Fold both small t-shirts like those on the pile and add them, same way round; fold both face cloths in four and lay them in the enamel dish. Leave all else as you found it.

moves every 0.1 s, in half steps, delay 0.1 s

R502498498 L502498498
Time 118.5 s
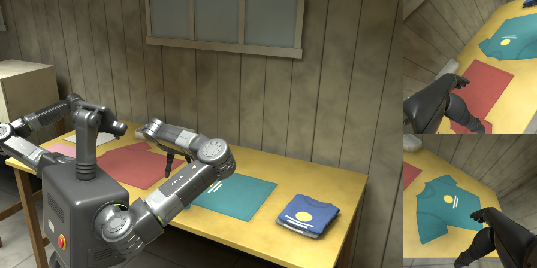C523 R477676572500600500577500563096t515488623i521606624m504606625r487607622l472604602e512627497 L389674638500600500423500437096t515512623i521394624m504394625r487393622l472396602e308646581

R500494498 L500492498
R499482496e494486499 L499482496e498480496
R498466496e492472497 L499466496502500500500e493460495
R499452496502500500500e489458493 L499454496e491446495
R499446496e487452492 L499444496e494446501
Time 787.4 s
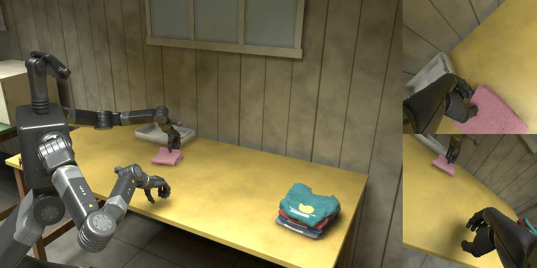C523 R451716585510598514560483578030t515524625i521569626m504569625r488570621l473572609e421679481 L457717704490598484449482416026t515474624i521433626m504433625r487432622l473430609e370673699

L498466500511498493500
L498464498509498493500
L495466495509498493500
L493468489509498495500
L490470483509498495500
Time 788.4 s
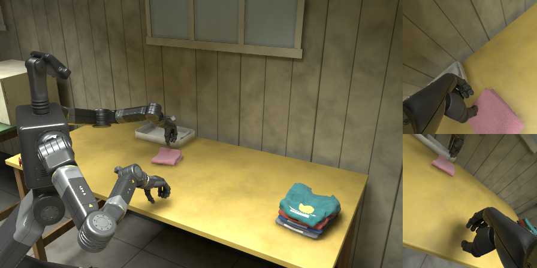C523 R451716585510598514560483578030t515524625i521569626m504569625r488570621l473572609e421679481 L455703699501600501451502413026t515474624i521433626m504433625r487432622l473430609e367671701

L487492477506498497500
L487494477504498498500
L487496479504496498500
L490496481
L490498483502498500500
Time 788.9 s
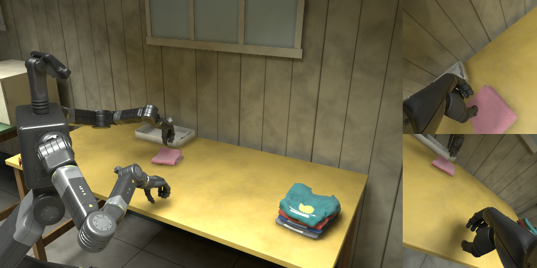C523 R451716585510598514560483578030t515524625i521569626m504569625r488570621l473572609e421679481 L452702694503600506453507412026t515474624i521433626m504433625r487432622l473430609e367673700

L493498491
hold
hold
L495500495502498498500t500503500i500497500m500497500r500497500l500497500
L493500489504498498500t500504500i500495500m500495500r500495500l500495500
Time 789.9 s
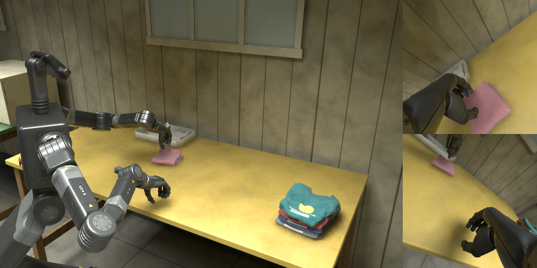C523 R451716585510598514560483578030t515524625i521569626m504569625r488570621l473572609e421679481 L449704688507599513458515410035t515478624i521428626m504428625r487428622l472426609e368675698

L492512483506494497500
L490514483508494497500
L492514483508494497500
L492518485506494497500
L492520487506494497500
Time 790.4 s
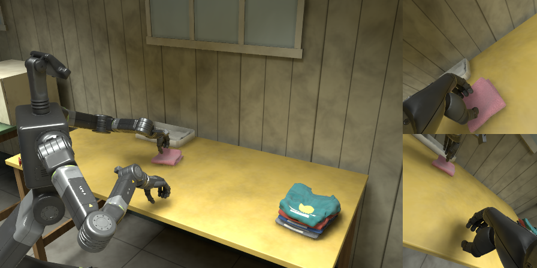C523 R451716585510598514560483578030t515524625i521569626m504569625r488570621l473572609e421679481 L447708683508598519464521409035t515478624i521428626m504428625r487428622l472426609e369678696

L494522487506494499500
L495524489504494499500
L495526491504494498500
L495528493
L497528494502498500500
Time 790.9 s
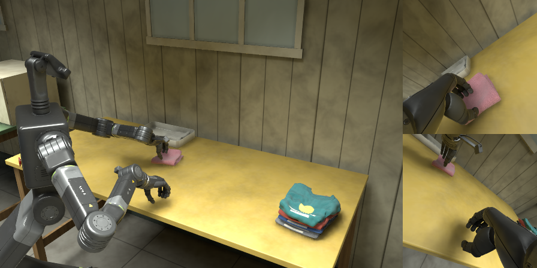C523 R451716585510598514560483578030t515524625i521569626m504569625r488570621l473572609e421679481 L446714681509597523468525408035t515478624i521428626m504428625r487428622l472426609e370682692

L498526498
L498524502
L499524504
L499522504
L500516502e500502500
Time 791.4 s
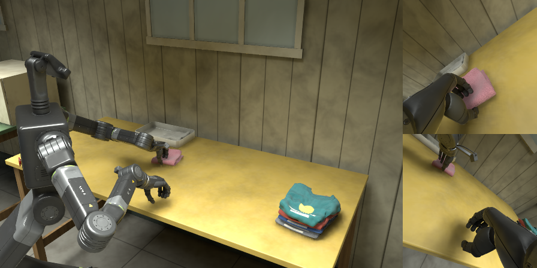C523 R451716585510598514560483578030t515524625i521569626m504569625r488570621l473572609e421679481 L446721681508597524469525408035t515478624i521428626m504428625r487428622l472426609e369685691

L498508502e500498502
L498502502
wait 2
Li501500499
Lm501500500
hold
L500500502
hold
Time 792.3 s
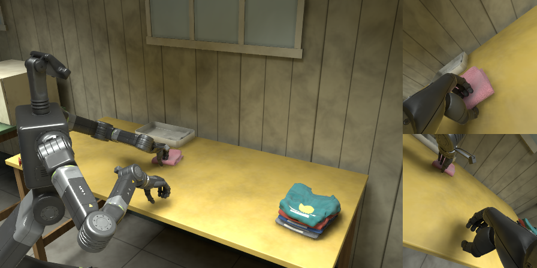C523 R451716585510598514560483578030t515524625i521569626m504569625r488570621l473572609e421679481 L447723681508597524469525408035t515478624i521428625m505428625r487428622l472426609e369685691

L500500502
Li500501501
Lm499500500
hold
L498500502t500495500i500504500m500505500r500505500l500504500
L498500502502500498500i500506500
L499500504504500498500i500506500r500505500l500504500
L498500502504500499500t500496500i500506500m500505500r500506500l500505500
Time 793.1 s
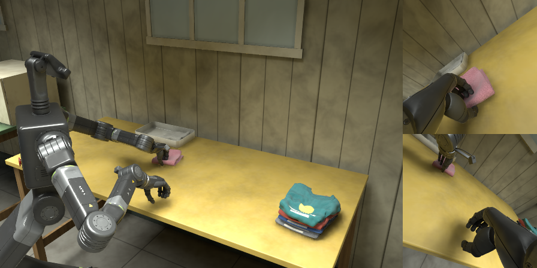C523 R451716585510598514560483578030t515524625i521569626m504569625r488570621l473572609e421679481 L447722681509596525469527409026t515474624i521433626m504432625r487432622l472429609e369685691

L499500504504500499500t500496500i500507499m500505500l500505500
L500500502504500499500t500496500i500507499m500505500r500506500l500506500
L500500502504500498500t500496500i500507499m500505500r500506500l500506500
L498500502504500498500t500496500m500505500r500506500l500506500
L499500504504500498500t500495500i499506500m500505500r500506499l500506500
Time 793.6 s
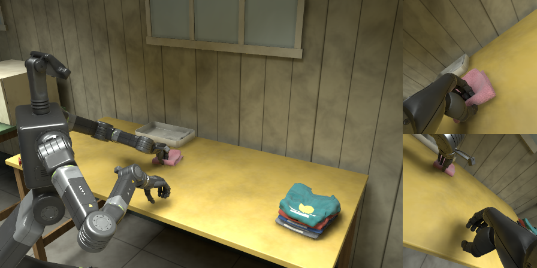C523 R451716585510598514560483578030t515524625i521569626m504569625r488570621l473572609e421679481 L447722682510595529469531410017t515471625i522439626m504438626r487440622l472438610e369685691

L499500504504500499500t500494500i499506500m500506500r500507499l500506500
L499502504504500499500i500507499m500506499l500506500
L499502504t500497499i500509499m500507499r500505500l501506500
L499502504504500498500i500504499m500507499r500505500l501506500
L499502504m500506499r500505500l500505500
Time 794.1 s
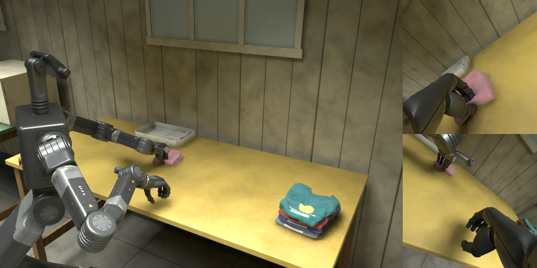C523 R451716585510598514560483578030t515524625i521569626m504569625r488570621l473572609e421679481 L447722683511594532470534411011t514471625i521445627m504445626r487448622l472448610e369685691

L498502502502500500500m500507499r500505500
L498502502m500507499
Lt501494499i500503499m500502499
Lt502478493i499511496m500506496
Lt504463485i498519492m501510494
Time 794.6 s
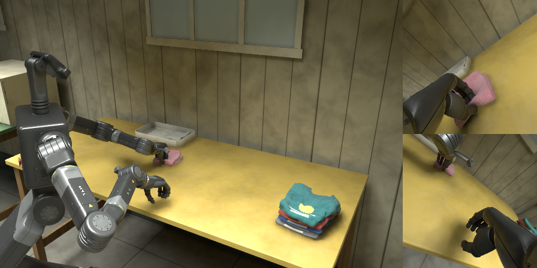C523 R451716585510598514560483578030t515524625i521569626m504569625r488570621l473572609e421679481 L448722683512594533470535411008t514469625i521446625m504447626r487452622l472451610e370685691

Lt507455476i498524488m501514492
Li496521489
hold
Lt507457477i496522489m501515493
Li497523489
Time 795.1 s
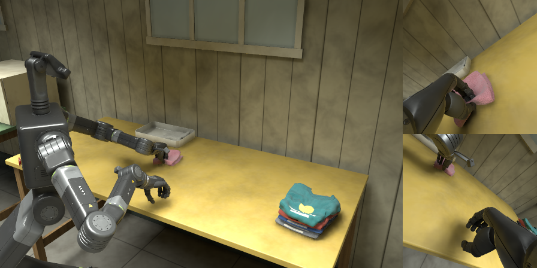C523 R451716585510598514560483578030t515524625i521569626m504569625r488570621l473572609e421679481 L448722683512594533470535411004t514466624i522448625m505447626r487452622l472451610e370685691

Lm500516492
Li497524488
Lt507457476
L500498502i497524488
L501492504m498516492
L499484506t507456476
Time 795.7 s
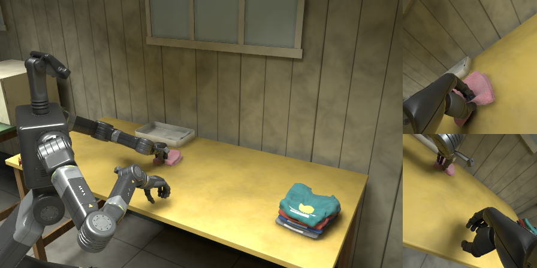C523 R451716585510598514560483578030t515524625i521569626m504569625r488570621l473572609e421679481 L448721683511594533470535411003t514466624i521449626m506447627r487453622l472451610e370684691

L499480506498502500500
L499476506t508455476i497525487m502517491
L499474506498504500500
L499474506
L499474506
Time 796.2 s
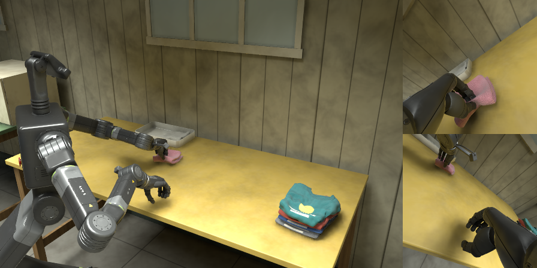C523 R451716585510598514560483578030t515524625i521569626m504569625r488570621l473572609e421679481 L448716685512594532468534412003t514465625i522448626m504447627r487453622l472451610e369682693

L499476508498502500500e502482512
L499478508498504500500
L499480506
L499484504
L498490502500502500500
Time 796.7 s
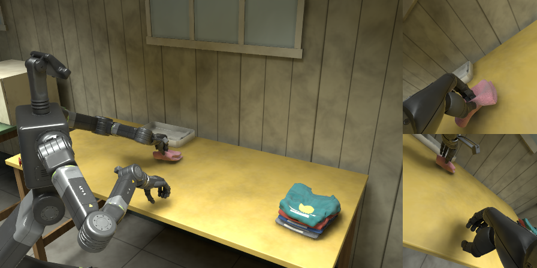C523 R451716585510598514560483578030t515524625i521569626m504569625r488570621l473572609e421679481 L448711686512594531466533412003t514465625i522448626m504447627r487453622l472451610e369679695

hold
hold
hold
L501490504498500500500
L501482508498502500500
L502474512496504501500
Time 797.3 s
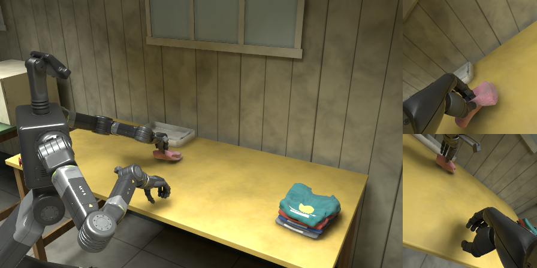C523 R451716585510598514560483578030t515524625i521569626m504569625r488570621l473572609e421679481 L448709687512595530465533412003t514465625i522448626m504447627r487453622l472451610e369678696

L500472512
L500470514496504501500
L500470514496504502500
L500466516496504502500
L500464518496504502500
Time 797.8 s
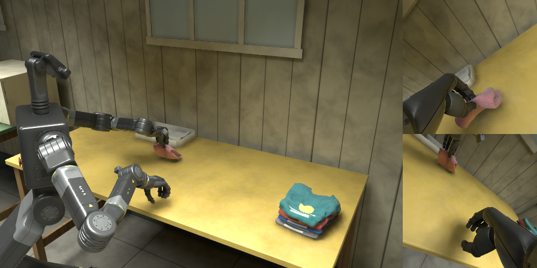C523 R451716585510598514560483578030t515524625i521569626m504569625r488570621l473572609e421679481 L449702690512596527461529413003t514465625i522448626m504447627r487453622l472451610e368674699

L499462522496504501500
L497462523494504501500
L493460525494504503500e488474520
L491458527494506503500
L489458528494506503500
